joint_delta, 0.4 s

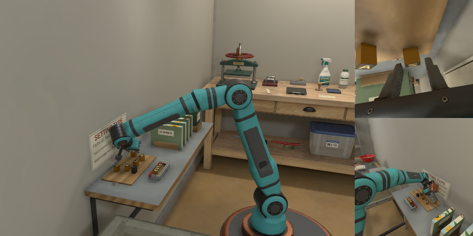R joints -25 16 98 -45 85 118, 748 150 43, 11 -72 -68, 99 16 0, 39. Base. Camera 7 1465 738, 34 -88 -33, -93 -36 1

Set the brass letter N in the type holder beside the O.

R501500504499494506461 B500500500
